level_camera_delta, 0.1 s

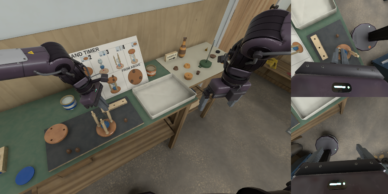R 266 401 309, 0 100 0, 99 0 15, 110. L -178 481 359, 34 94 0, -1 0 -100, 7. Base. Camera 635, 0 75 66, 100 0 0

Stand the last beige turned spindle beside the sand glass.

R500500500500500500500 L501505500500500500493 B500500500
